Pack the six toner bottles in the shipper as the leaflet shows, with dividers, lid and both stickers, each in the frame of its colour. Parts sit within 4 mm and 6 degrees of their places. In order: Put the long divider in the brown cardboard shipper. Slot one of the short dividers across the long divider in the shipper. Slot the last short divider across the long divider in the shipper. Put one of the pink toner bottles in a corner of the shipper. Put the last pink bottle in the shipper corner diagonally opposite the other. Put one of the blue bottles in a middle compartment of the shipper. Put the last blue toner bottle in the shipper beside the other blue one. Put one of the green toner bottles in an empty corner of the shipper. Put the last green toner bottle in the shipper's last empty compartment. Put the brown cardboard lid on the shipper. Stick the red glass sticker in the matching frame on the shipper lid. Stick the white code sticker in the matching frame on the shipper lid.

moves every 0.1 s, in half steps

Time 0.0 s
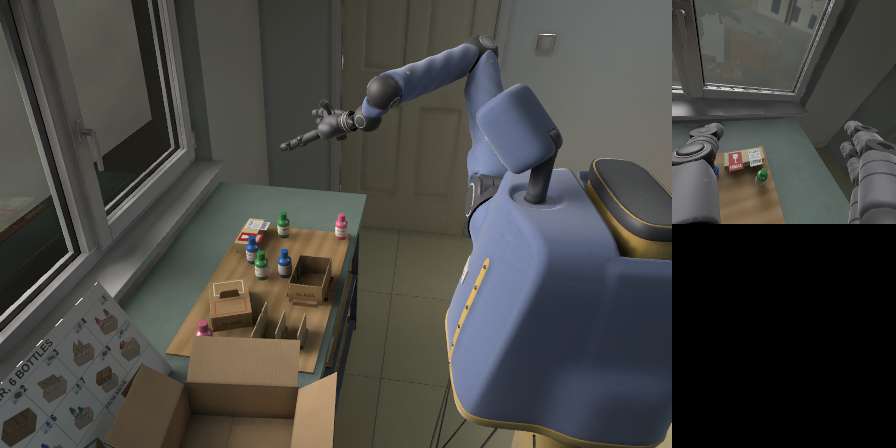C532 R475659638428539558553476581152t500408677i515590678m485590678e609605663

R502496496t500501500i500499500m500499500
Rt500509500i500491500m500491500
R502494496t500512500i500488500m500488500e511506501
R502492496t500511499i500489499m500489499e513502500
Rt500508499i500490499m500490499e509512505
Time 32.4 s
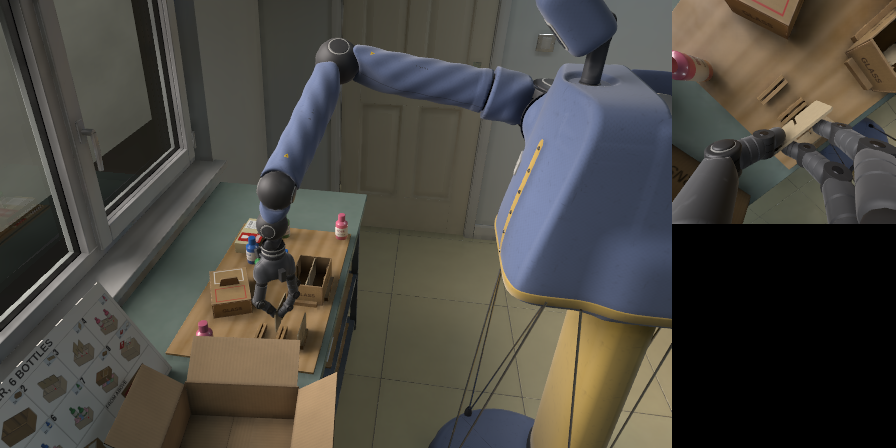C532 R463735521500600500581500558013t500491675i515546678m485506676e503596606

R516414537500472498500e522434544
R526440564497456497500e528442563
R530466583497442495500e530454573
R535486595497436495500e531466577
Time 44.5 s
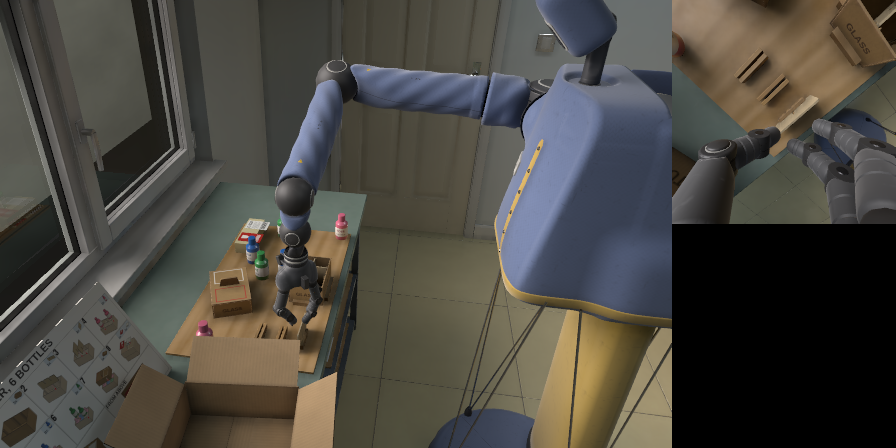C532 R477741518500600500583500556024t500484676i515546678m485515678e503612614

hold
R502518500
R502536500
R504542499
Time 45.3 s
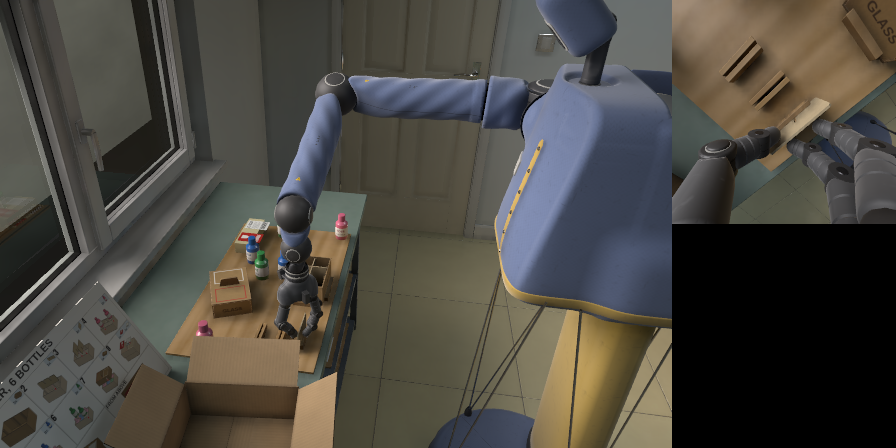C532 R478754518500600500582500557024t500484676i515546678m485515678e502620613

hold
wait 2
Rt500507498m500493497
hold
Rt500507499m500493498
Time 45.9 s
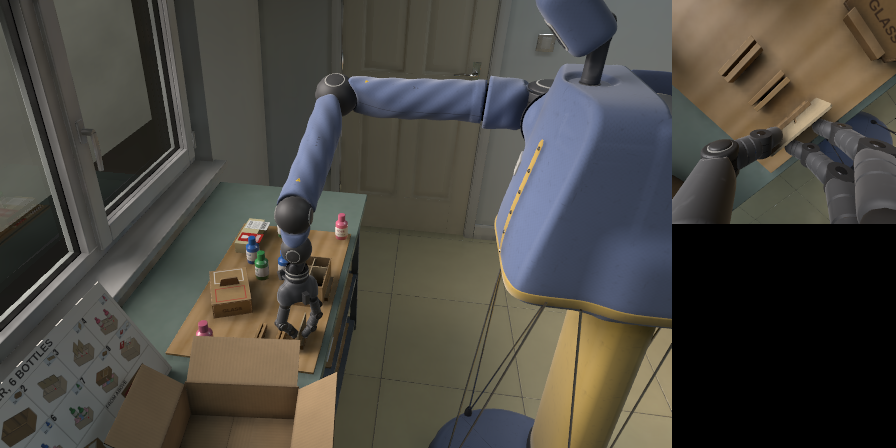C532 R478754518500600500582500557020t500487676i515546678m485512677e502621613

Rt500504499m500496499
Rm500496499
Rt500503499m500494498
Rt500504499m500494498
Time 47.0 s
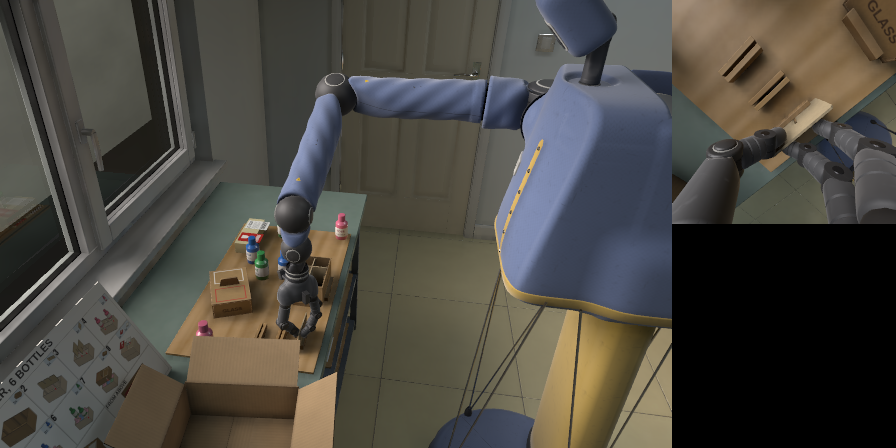C532 R478752518500600500582500557013t500492676i515546678m485507676e502619613

R502414500502498500500e503438503
R505404505502494500500
R505404523500478498500
R508416547497460497500
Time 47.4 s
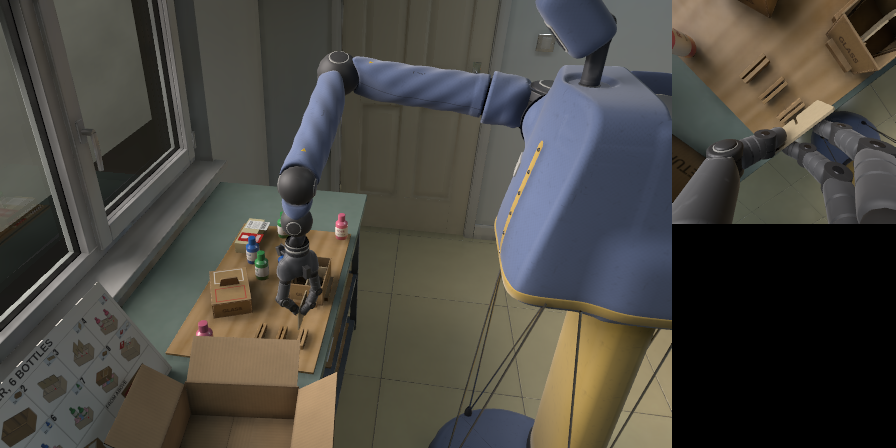C532 R478735519500600500580500560012t500492676i515546678m485507676e504605617

R509444572497442495500
R512472585497430495500
R513490589495428495500
R513496589495428495500e535470574
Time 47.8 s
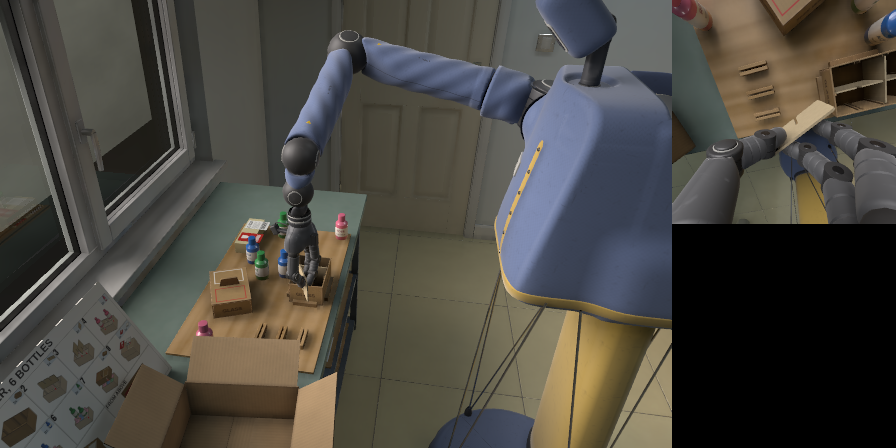C532 R480725538503600497539502592012t500492676i515546678m485507676e511596635

R513498589497426495500e532472565
R513496587497426495500e534474560
R515498589497426495500
R513498589495426495500
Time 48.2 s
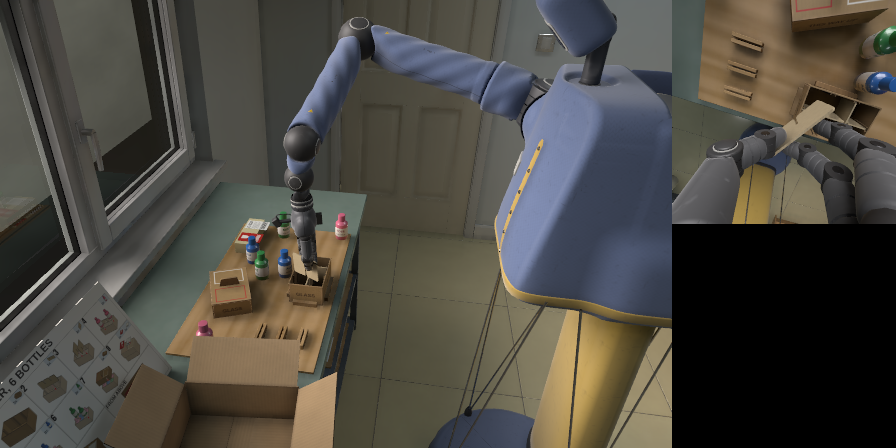C532 R483725556508600496491505600012t500492676i515546678m485507676e519589648

R512506583495430495500
R509516572497440497500
R507530541500462498500
R503536514
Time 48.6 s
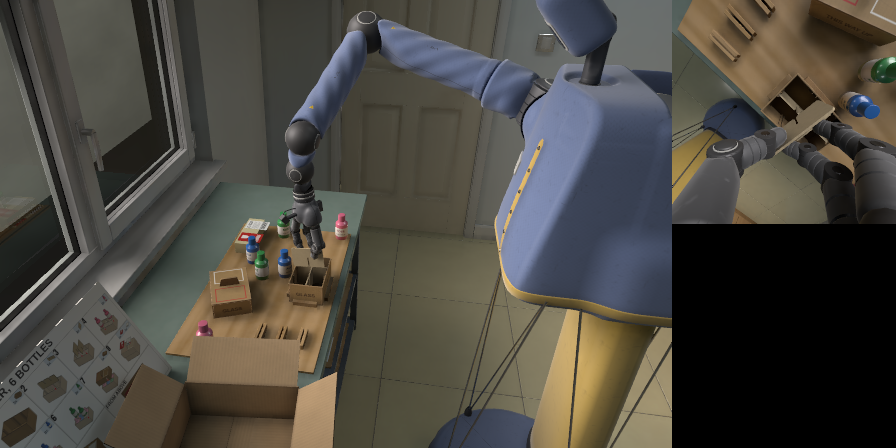C532 R485728574513599497445509583012t500492676i515546678m485507676e524588656

R502524500
R502506498
hold
R503496497500498500500
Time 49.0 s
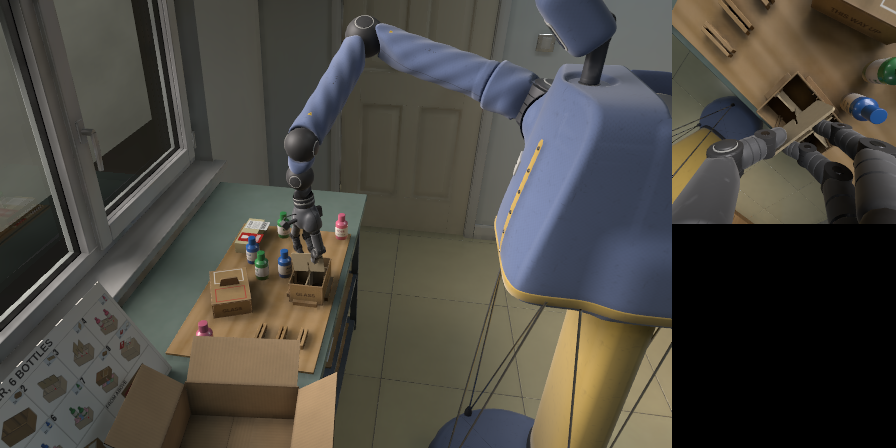C532 R485732574513599498444509583012t500492676i515546678m485507676e523590655

R502496498
hold
hold
hold
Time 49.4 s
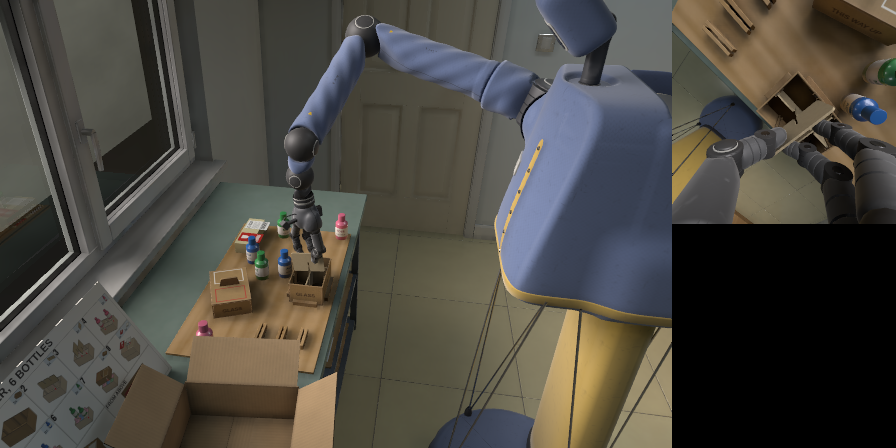C532 R485732574513599498444509582012t500492676i515546678m485507676e523590655

R501506496502498500500e494500493
R503516493502496502500
R503520493502494502500
R501518496502494502500
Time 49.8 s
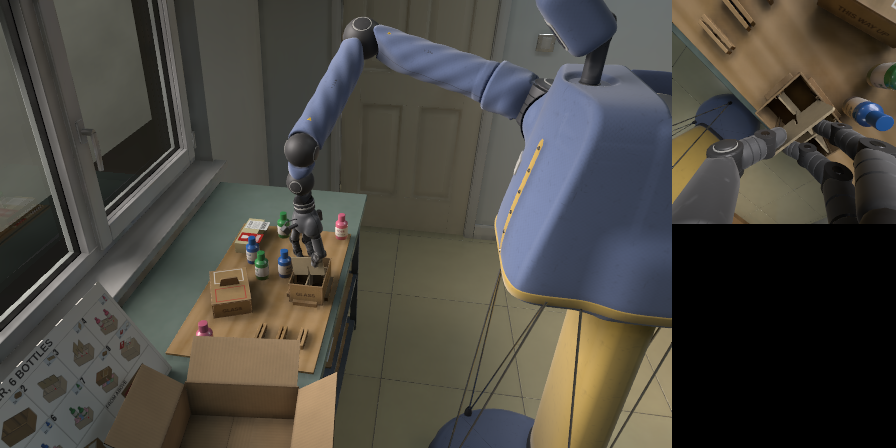C532 R485736573513599500441508580012t500492676i515546678m485507676e521591653

R498512498
R498508498501498504500
R502508498502500508500
R505510497503500512500
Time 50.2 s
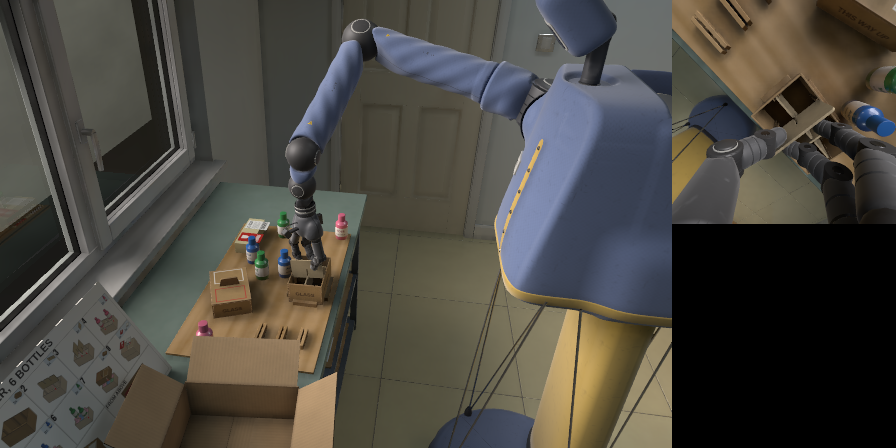C532 R485738573509600501440505580012t500492676i515546678m485507676e521592652

R511516496501500514500
R513526495501500514500
R510538498502500510500
R504546499501500506500
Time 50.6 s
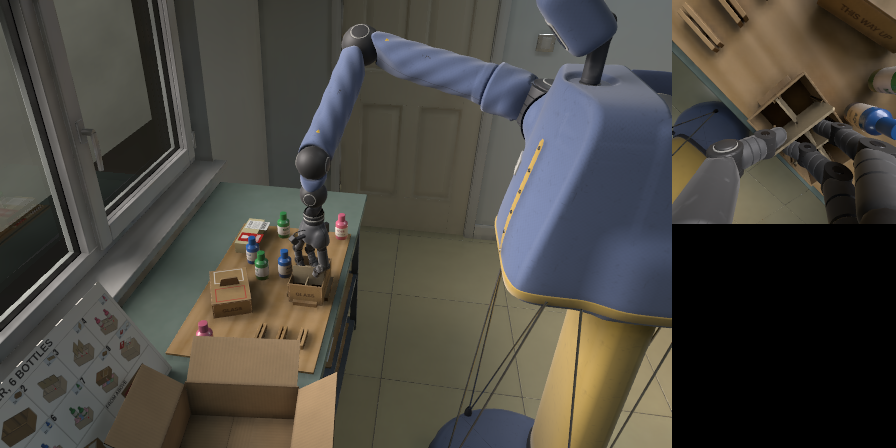C532 R486745573500600502439499580012t500492676i515546678m485507676e520596653

R502542500
R502532498
R503516497
hold
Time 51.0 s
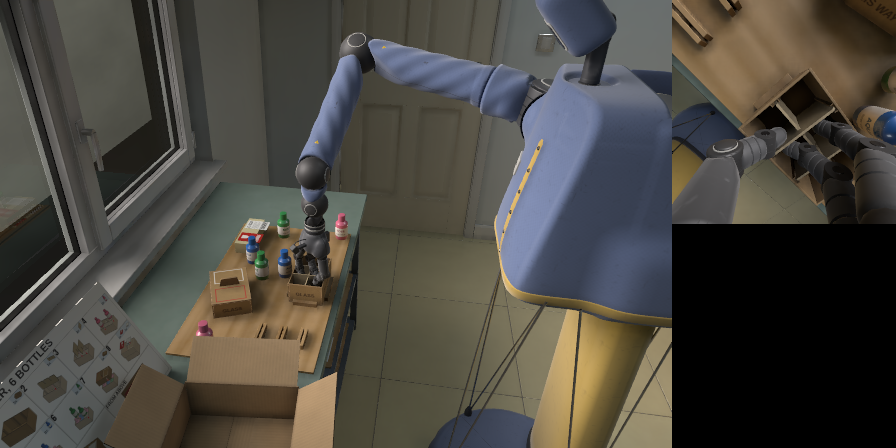C532 R487752573500600502440498580012t500492676i515546678m485507676e519601653

R502496498
hold
hold
Rt500495500m500505501
Rt500496499
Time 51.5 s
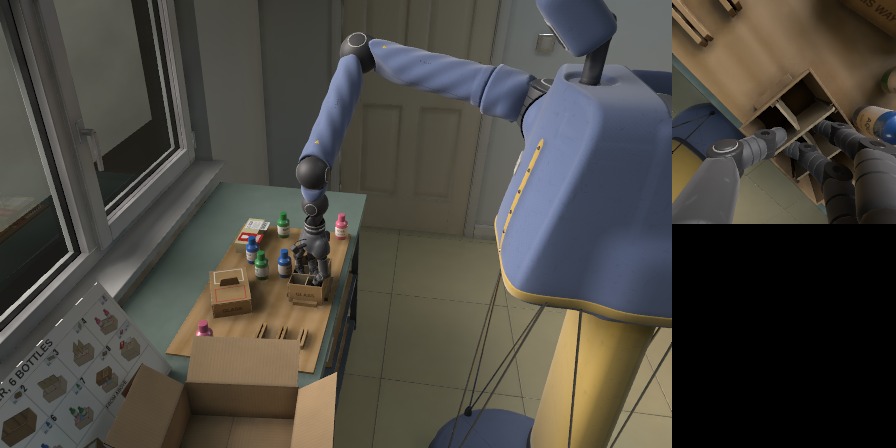C532 R487752573500600502440498580013t500491676i515546678m485508676e519601653

Rm500506501
Rt500497500m500506502
Rt500497501m500507502
Rt500497502m500508503
hold
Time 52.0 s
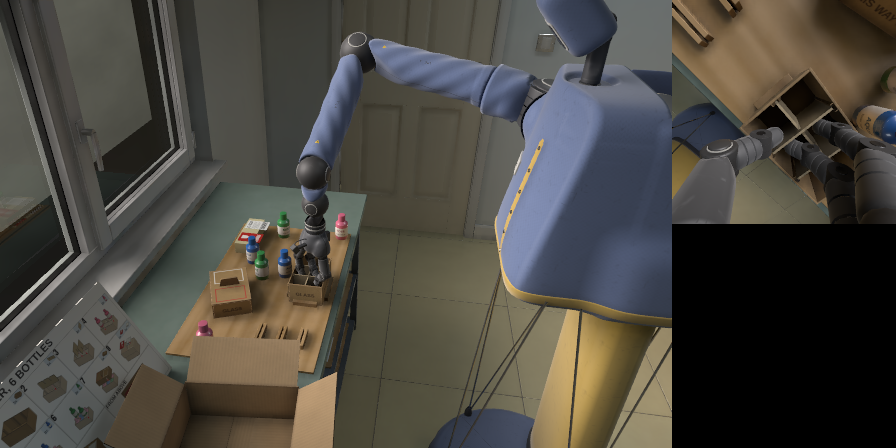C532 R487752573500600502440498580019t500487675i515546678m485511677e519601653

Rt500500502
Rt500501502m500507502
Rt500502501
Rt500502500m500505501
Rt500501498
Rt500504497m500502501
hold
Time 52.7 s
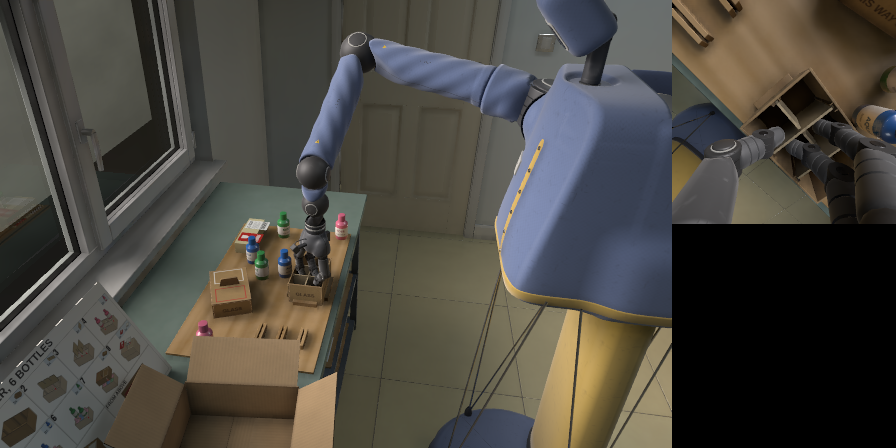C532 R487751573500600502440498580018t500489676i515546678m485513677e519601652

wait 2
Rt500501500
hold
Rt500501501
Rt500500501
hold
Rt500499500
hold
Rt500499499
hold
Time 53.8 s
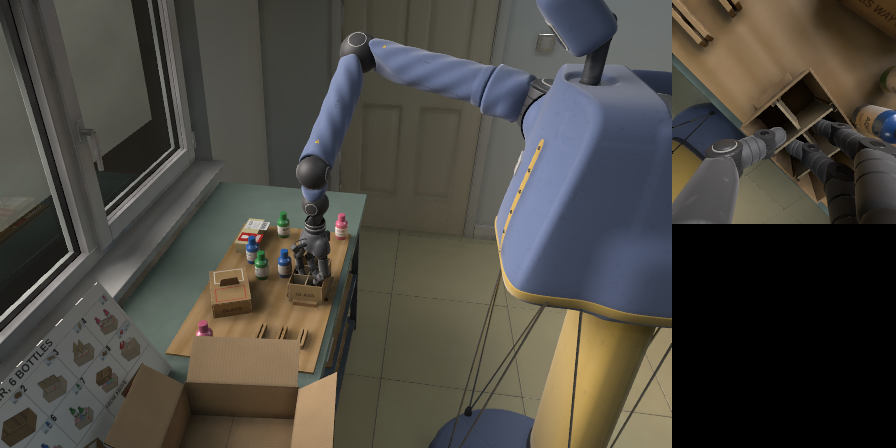C532 R487751573500600502440498580016t500491676i515546678m485513678e519601652

Rt500501499
R500496498
R500492498
R502492498
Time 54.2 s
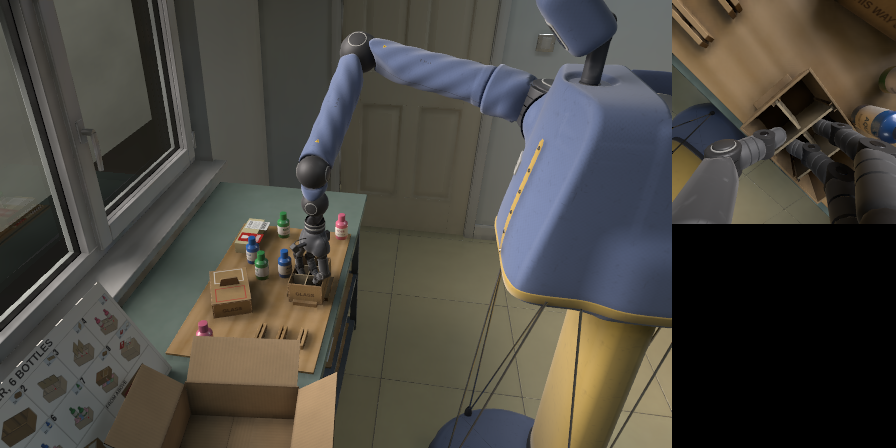C532 R486751573500600502440498580016t500491675i515546678m485514678e519601653

hold
hold
hold
Rt500492502
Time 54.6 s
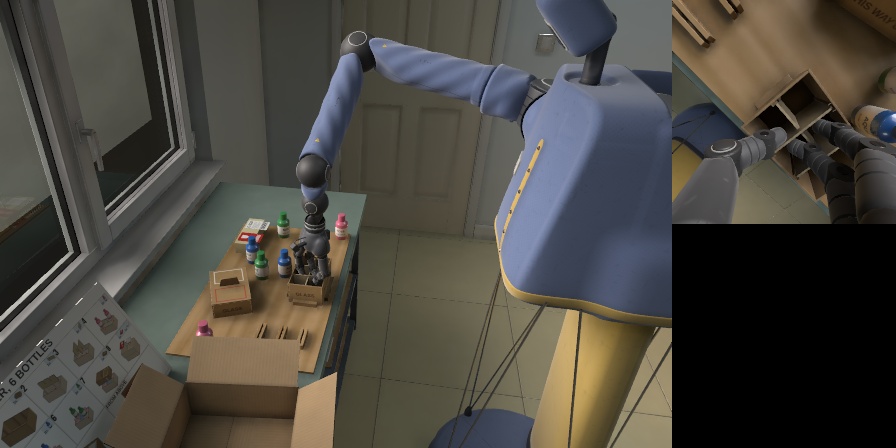C532 R487750573500600502440498580017t500492675i515546678m485515679e519600653

hold
Rm500500499
hold
Rm500499500
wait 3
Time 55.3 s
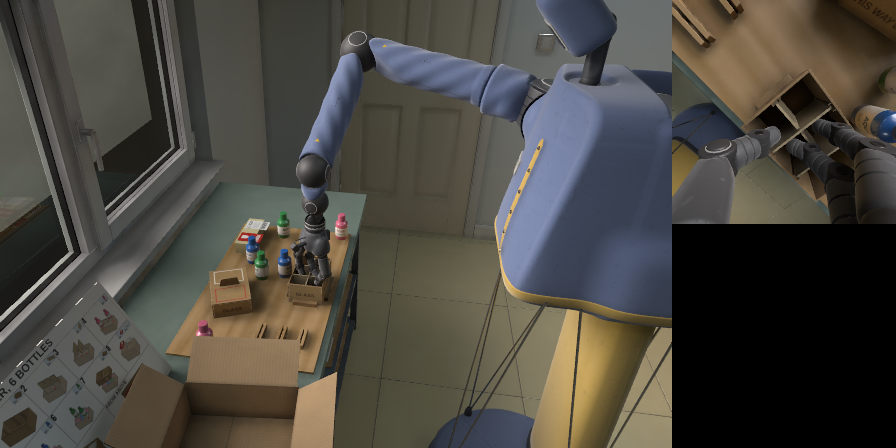C532 R487751573500600502440498580024t500484676i515546678m485514678e519600653

hold
R502470498t500492500i500476500m500508500e504478501
R502438500
R502412502500502502500
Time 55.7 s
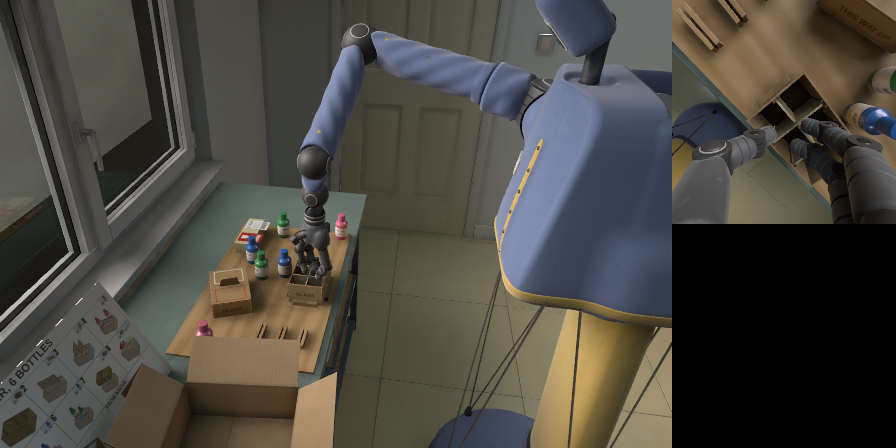C532 R487742573499600502440498580024t500477677i515527679m485520678e521595653

R507406513500508502500
R512424546501520506500
R521450577502534510500e559472573
R528476598503544512500e565490582
